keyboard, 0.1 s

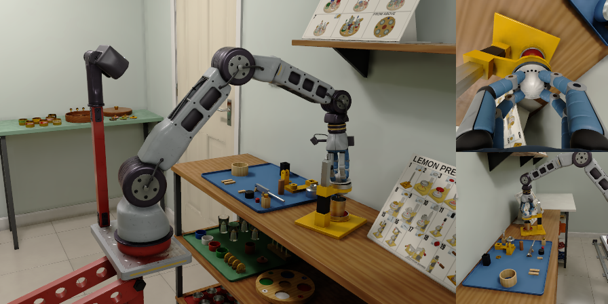R 381 467 1424, 11 99 -7, 39 2 92, 20, tips 18 -18 147, 18 18 146, -18 20 147, -18 -20 147. Base. Camera 1449, 0 26 96, 100 -1 0

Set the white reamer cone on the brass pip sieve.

> a1 f1 x15
